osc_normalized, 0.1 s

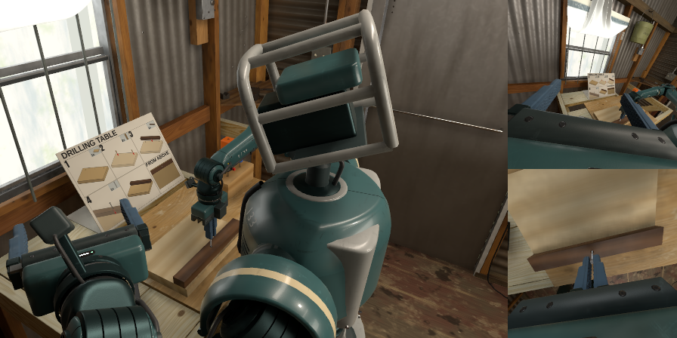R 333 -235 995, 1 -1 -100, -22 -98 1, 6. L 292 251 1405, 73 -68 -7, -68 -73 -1, 110. Base. Camera -23 541 1702, 25 -83 -50, -95 -30 3

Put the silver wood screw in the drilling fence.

[0.000, -0.002, -0.005, 0.000, 0.000, 0.000, 1.00, 0.000, 0.000, 0.000, 0.000, 0.000, 0.000, -1.00, 0.000, 0.000, 0.000]
